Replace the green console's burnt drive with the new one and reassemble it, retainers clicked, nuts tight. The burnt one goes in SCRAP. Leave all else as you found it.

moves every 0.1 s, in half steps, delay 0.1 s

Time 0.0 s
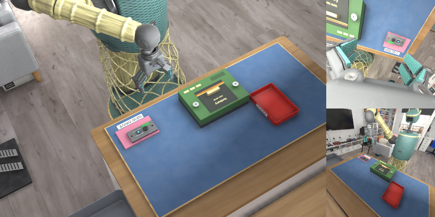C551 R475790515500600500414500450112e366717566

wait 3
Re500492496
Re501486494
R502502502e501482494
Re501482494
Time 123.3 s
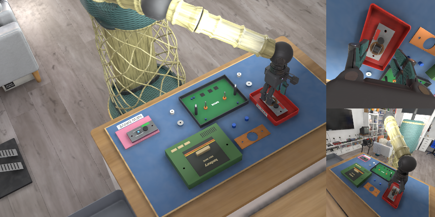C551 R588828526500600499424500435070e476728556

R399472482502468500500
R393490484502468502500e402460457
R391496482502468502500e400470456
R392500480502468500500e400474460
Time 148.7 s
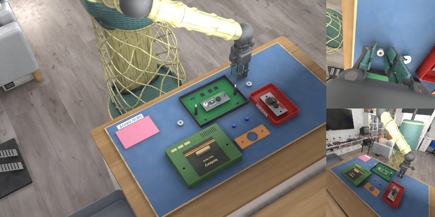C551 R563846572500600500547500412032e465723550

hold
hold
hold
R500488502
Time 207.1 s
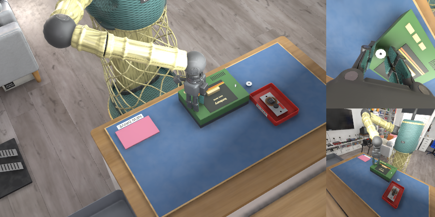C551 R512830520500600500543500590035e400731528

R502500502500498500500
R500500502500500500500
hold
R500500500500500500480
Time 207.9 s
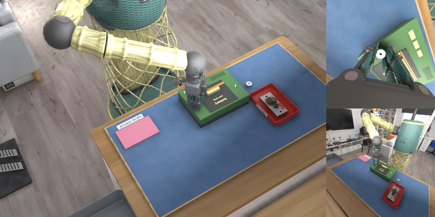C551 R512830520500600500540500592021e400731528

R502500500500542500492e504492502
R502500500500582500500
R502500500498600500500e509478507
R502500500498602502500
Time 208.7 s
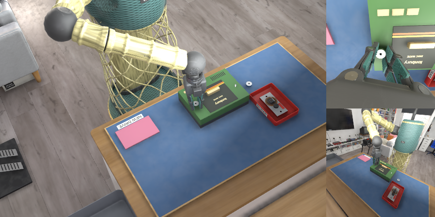C551 R512830520500600501600500498021e403722531

R502500500500606502500
R500500500500608502500e521468514
R500500500500608502500
R500500500500608502500e524466517
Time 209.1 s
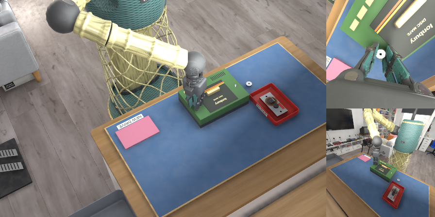C551 R512830520500600500568500427021e407715534

R500500500500608502500
R500500500500608502500e530462522
R500500500500610502500
R500500500500612502500e535460526
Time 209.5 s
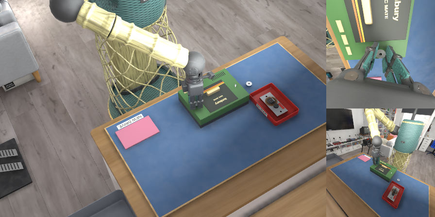C551 R512830520501600500494500400021e413706539

R500500500500614502500
R500500500500614502500e543458533
R500500498500616502500
R500500498500618502500e552456540
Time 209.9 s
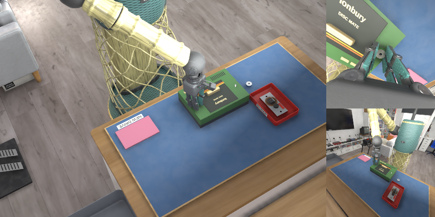C551 R512830520501600500421501439021e422697546

R498500498500618502500
R498500498500618502500e561458549
R498500498500618504500e565462552
R498500498498618504500
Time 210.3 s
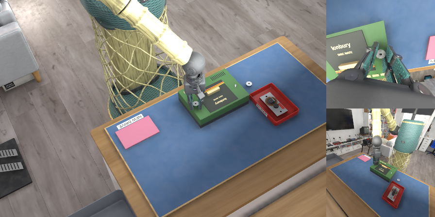C551 R513830520501600501403501523021e433689556

R498500498498618504500e570468558
R498500498498618504500
R498500498498618504504e572478559
R498500498500618504500
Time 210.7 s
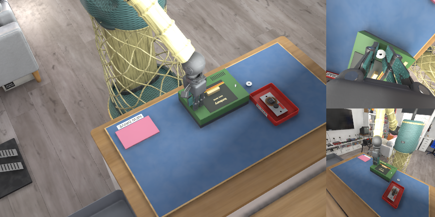C551 R513830520501600501456500590021e447683568

R496500496500618502500
R496500496498618502500e575492563
R496498496498618504500
R496498496498600504500e566500554
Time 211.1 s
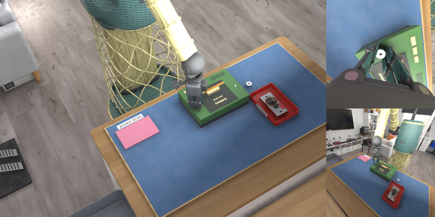C551 R513830521501600501542499591021e462681580

R498498496498556504500
hold
R496498496
hold
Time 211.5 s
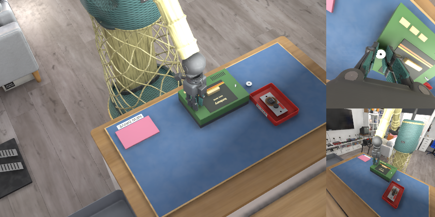C551 R513830521500600501572499570021e466681584

R500500500500500500500
hold
hold
hold
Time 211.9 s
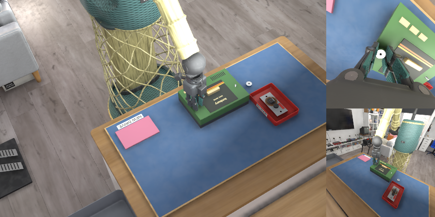C551 R513830521500600501572499569021e467681584

R500500500500500500500
hold
hold
hold
R498500498500492500514
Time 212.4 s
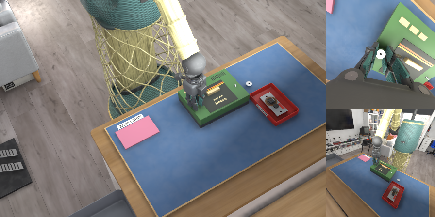C551 R513830521500600501573499569021e467681584

R496498496498482500500e505500507
R496498496498452500500
R500500502500420500500
R500502502500400500500
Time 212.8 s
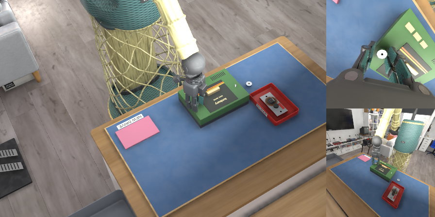C551 R512830520500600500545500589035e463681582

R500502500500388500500
R502500502502384500500e436506444
R502500502502382500500
R500500500500382500500e430516442
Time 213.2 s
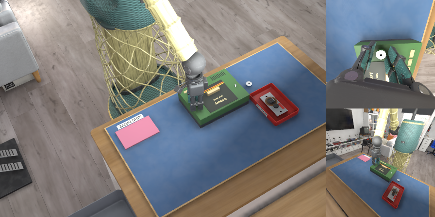C551 R512830520500600500462500592035e451682571

R500500500500382500500
R500500502502384500500
R502500502502384500500e432530442
R502500500502382498500
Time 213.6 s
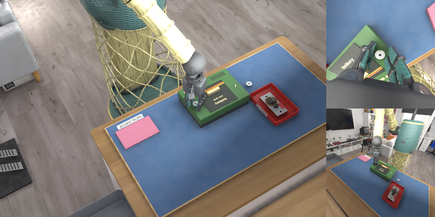C551 R512830520499600500404499529035e436687558

R500500500502382498500
R500500502502382500500e441542451
R502500502500382500500
R502500500500384498500e446546458
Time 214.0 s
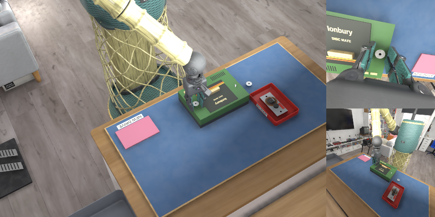C551 R512830520500600500417500444035e424696547

R500500500502386498500
R500500502502388500500e456546465
R502500502500388500500
R502500502500390498500e465542472
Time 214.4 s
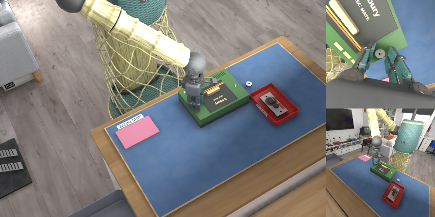C551 R512830520499600500488500401035e414705540

R502500502500392498500
R500500500500392500500e472542477
R500500500500392500500
R502500500502392500500e476538481
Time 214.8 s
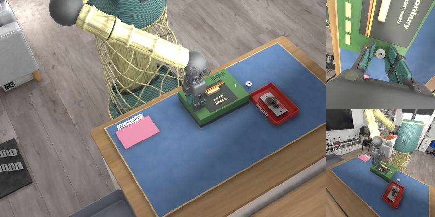C551 R512830520500600500564500423035e408714535

R502500502502394500500
R500500502500394498500e480534484
R500500502500392498500
R500500500500392500500e483530488
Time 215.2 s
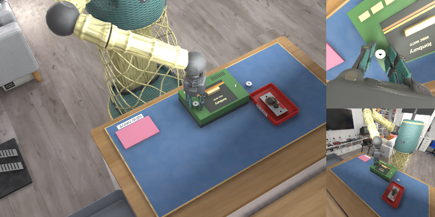C551 R512830520500600500600500493035e404721531

R502500500500394500500
R502500500500396500500e487532488
R500500502500398500500
R500500502502398500500e489526491
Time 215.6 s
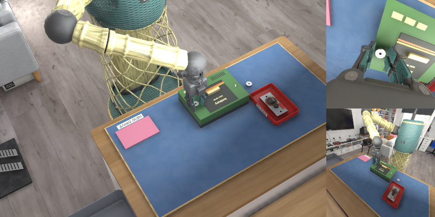C551 R512830520500600500575501566035e401727529

R502500500502406500500
R500500500500444500500
hold
hold
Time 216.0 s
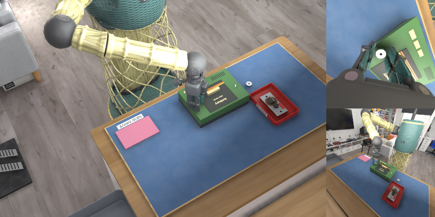C551 R512830520499600500540500592035e400730528

R502500500500500500500
R502500500
hold
R500498502500500500480
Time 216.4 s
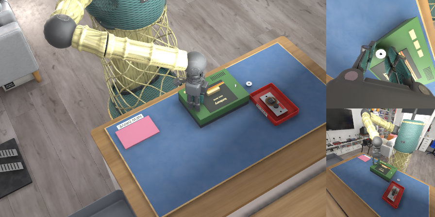C551 R512830520499600500540500592035e400730528

hold
hold
hold
R500500500500510500500
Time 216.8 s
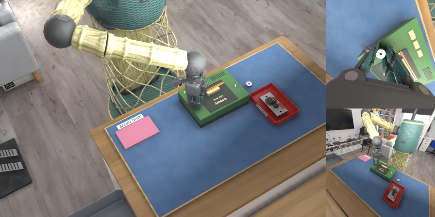C551 R512830520499600500540500592021e400730528

R500500500500548500492e502496502
R500500500500584500500
R500500500500600500500e507480507
R500500500500602500500
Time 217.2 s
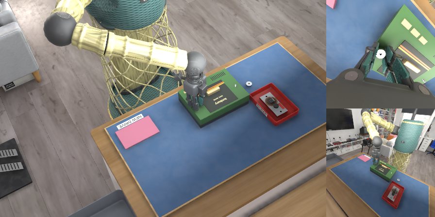C551 R512830520500600500580500560021e401727529

R500500502498602500500e511474509
R500500502498604500500
R500500500500604502500e515472512
R500500500500604502500
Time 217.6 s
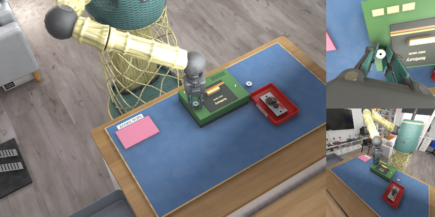C551 R512830520500600500599500486021e404721532

R500500500500606502500e519470512
R500500500500608502500
R500500500500608502500e522466517
R500500500500608502500
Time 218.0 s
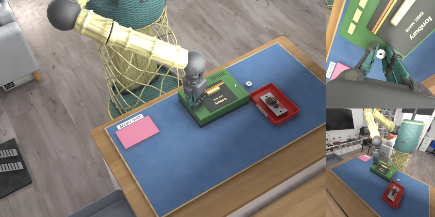C551 R512830520500600500559500419021e408714535

R500500500500608502500e528464521
R500500500500608502500
R500500500500610502500e533458526
R500500500500612502500e537460526
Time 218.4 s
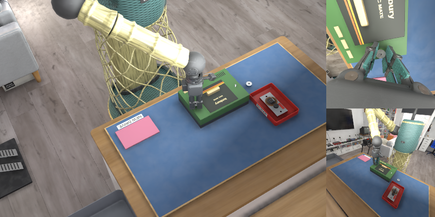C551 R512830520501600501481501402021e414705540

R500500500500614502500
R500500500500614502500e546456535
R500500500498616504500e550458538
R498500500498618504500
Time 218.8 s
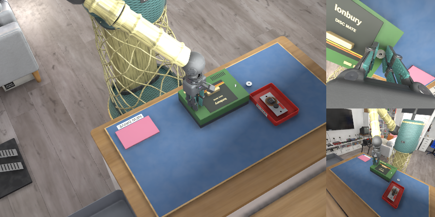C551 R512830520501600500413501450021e423696547

R498500500500618504500
R498500500500618502500e565460550
R498500498500618504500
R498500498500618504500e570468556
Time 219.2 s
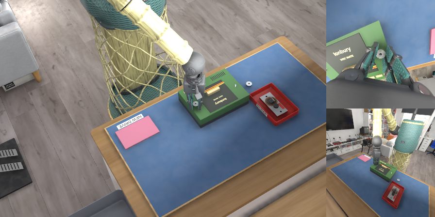C551 R513830520501600501407500536021e436687558

R498500498498618504500
R498500498498618504500e572476559
R498500498498618504504
R496500498498618502500e572484559
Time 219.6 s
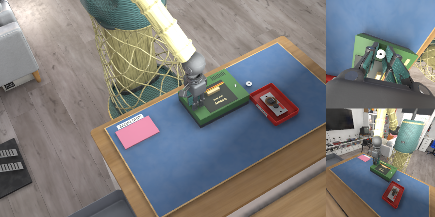C551 R513830520501600501469499595021e450682570

R496500498498618502500
R496500498498618504500e574496561
R496500498500618504500
R496498496498596502500
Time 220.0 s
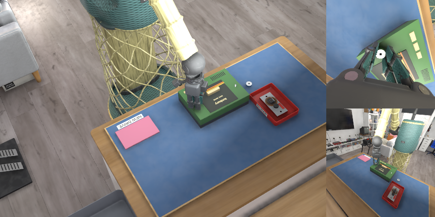C551 R513830521501600501554499584021e463681581

R496498496498550502500
hold
hold
R498500500500500500500
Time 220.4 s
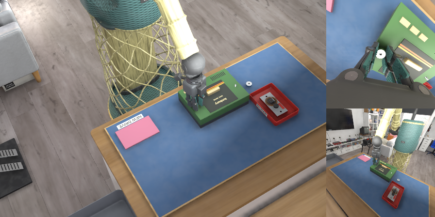C551 R513830521501600501572499570021e468681585

hold
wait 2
R500500500500500500500
hold
hold
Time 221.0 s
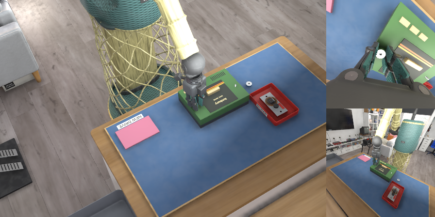C551 R513830521501600501573499569021e468681585

hold
hold
R500500500500500500500
hold
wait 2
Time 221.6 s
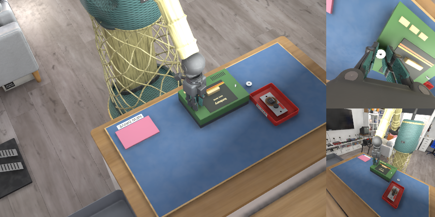C551 R513830521501600501573499568021e468681585

R498500498500492502514
R496498496498480502500
R498500500500444502500
R500500502500408500500e449498456
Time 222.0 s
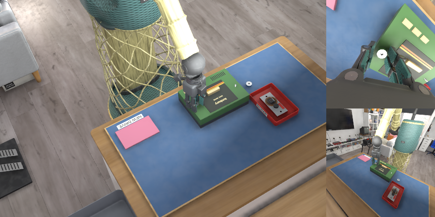C551 R512830520500600500558500581035e466681584

R500502502502390500500
R500500500502384500500e432504442
R502500502500382498500
R502498502500382498500e428512441
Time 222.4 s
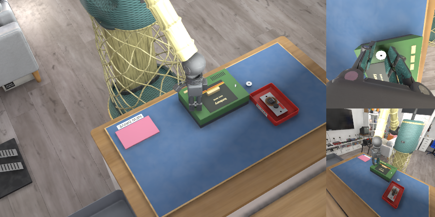C551 R512830520500600500477500597035e452682572

R500500502502382500500
R500500500502382500500e432526442
R502502500502382500500
R502500500500382498500e434532446
